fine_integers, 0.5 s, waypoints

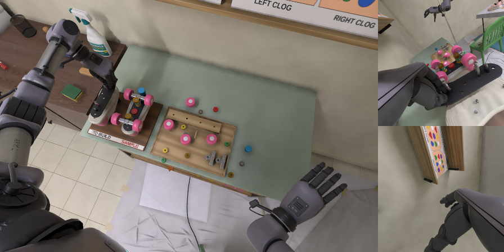R 444 -255 299, 75 -49 -44, 58 16 80, 96, tips 15 -12 123, 26 105 124, 5 106 125, -16 106 122, -40 102 103. L 400 566 193, -7 -3 -100, -27 96 -1, 2, tips 15 -38 124, 21 -56 126, 5 -55 125, -12 -43 56, -28 -40 51. Base. Head 33 69. Camera 207 30 869, 30 20 -93, 54 -84 0
44372,-25538,29886,15257,13626,3339,9600,1504,-1197,12309,2592,10544,12443,500,10621,12529,-1610,10621,12173,-3973,10204,10317,40038,56622,19279,4239,-30399,288,219,1496,-3833,12392,2117,-5565,12572,500,-5539,12508,-1178,-4288,5554,-2775,-4017,5074,0,0,0,5745,12011

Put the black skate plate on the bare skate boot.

44381,-25532,29891,15259,13625,3341,9600,1500,-1193,12310,2591,10539,12445,500,10616,12531,-1610,10615,12175,-3972,10200,10320,39518,58267,18499,4341,-30395,786,0,1848,-6232,11385,2019,-4090,11969,500,-4332,11894,-1163,-4253,5586,-2745,-3990,5120,6,-4,0,5719,12002
